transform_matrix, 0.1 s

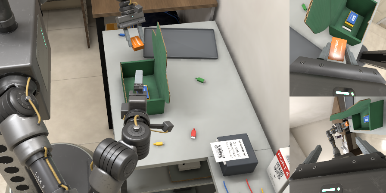R 425 -245 331, 18 96 -23, -5 -23 -97, 110. L 478 188 127, 16 -59 -79, -97 -26 -1, 44. Base. Camera 326 -899 1120, 11 62 -78, 99 -16 1
right matrix: 0.982 -0.047 0.184 0.425 -0.190 -0.227 0.955 -0.245 -0.003 -0.973 -0.232 0.331; gripper: 0.110
left matrix: 0.203 -0.965 0.165 0.478 -0.767 -0.261 -0.586 0.188 0.609 -0.007 -0.793 0.127; gripper: 0.044
base: 0.000 0.000 0.000

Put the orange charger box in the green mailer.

right matrix: 0.958 -0.229 0.170 0.440 -0.218 -0.202 0.955 -0.240 -0.185 -0.952 -0.243 0.325
left matrix: 0.114 -0.989 0.096 0.468 -0.782 -0.149 -0.605 0.126 0.613 -0.006 -0.790 0.127; gripper: 0.042
